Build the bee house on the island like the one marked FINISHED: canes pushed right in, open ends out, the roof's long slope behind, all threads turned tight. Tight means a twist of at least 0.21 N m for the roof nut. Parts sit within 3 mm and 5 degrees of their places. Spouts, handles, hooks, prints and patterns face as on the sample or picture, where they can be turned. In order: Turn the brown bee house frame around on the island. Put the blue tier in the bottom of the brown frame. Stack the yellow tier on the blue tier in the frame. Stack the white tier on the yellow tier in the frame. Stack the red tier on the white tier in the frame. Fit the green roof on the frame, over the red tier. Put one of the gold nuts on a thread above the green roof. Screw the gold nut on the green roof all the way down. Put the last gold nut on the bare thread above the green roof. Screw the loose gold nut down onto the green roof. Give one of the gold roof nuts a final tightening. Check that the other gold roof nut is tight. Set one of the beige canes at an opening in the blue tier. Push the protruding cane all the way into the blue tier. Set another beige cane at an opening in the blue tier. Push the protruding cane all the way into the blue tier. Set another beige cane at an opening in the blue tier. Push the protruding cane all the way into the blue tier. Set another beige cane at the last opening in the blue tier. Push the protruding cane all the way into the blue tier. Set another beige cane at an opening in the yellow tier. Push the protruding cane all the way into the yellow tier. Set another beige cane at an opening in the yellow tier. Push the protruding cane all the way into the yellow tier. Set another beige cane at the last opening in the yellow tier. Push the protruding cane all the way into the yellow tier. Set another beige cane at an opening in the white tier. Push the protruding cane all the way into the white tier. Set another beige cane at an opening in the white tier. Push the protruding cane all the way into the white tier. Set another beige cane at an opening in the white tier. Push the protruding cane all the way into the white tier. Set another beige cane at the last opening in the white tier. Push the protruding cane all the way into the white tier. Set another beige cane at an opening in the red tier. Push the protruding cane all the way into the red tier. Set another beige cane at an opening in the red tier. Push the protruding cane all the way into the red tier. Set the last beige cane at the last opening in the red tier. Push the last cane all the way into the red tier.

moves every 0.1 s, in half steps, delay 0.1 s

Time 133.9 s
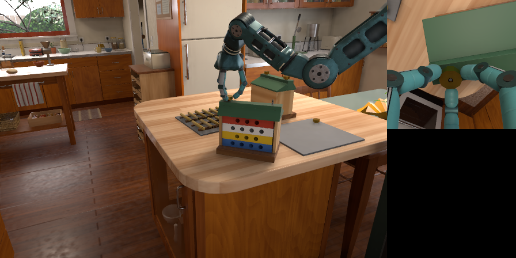C521 R535560490501600500561500421030t500476651i519511650m480511651e598536452

Rt500499500i501501501m498501500
hold
hold
R502500500500504500500t500502501i498499501m502499501
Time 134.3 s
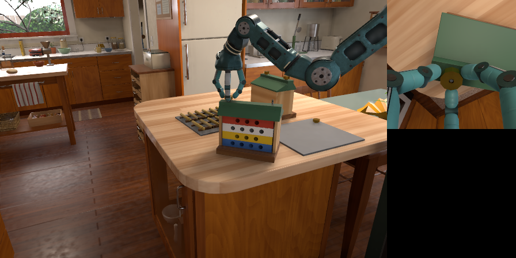C521 R535561490501600501575500434032t500475651i521512651m479512651e598536452

R502502500500508500500i498499501
R500502500500510500500t500503501i498499501
R500500500500516500500t500501499i498499499m502499499
R500498498500552500500t500510496i488493494m513493494
